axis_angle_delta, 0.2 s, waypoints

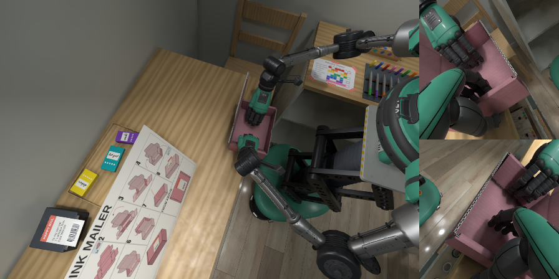R 410 -66 825, 3 -15 -99, -8 98 -16, 87, tips 15 -4 124, 21 97 125, 4 98 125, -12 98 121, -27 98 106. L 400 125 828, 0 -2 -100, -6 100 -2, 38, tips 15 -30 125, 21 -83 125, 4 -84 125, -12 -81 122, -28 -90 109. Base. Camera 472 417 1570, 11 -36 -93, -93 -36 2

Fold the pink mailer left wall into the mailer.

right position: -0.1 -0.1 -1.2; rotation: -0.96 0.26 -0.11 2.5; gripper: 9.5; thumb: 0.0 -0.1 0.0; index: 0.0 0.1 0.0; middle: -0.4 1.6 -0.1; ring: 0.0 -0.1 0.0; little: 0.0 0.0 0.0
left position: 0.2 0.3 -0.2; rotation: 1.00 0.06 0.00 1.6; gripper: 3.6; thumb: 0.0 -0.2 0.0; index: 0.0 0.0 0.0; middle: 0.0 0.0 0.0; ring: 0.0 0.0 -0.1; little: 0.0 0.0 0.0
base: 0.0 0.0 0.0
